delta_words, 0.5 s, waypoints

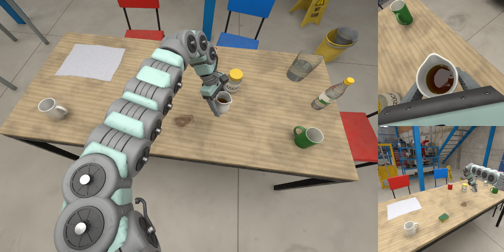R 147 626 384, 41 87 -29, -57 0 -82, 75. Base. Camera 1535, 0 91 42, 100 0 0

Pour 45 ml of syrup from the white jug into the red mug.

R up 1 away 2 tipaway 0 close 10 B637563575
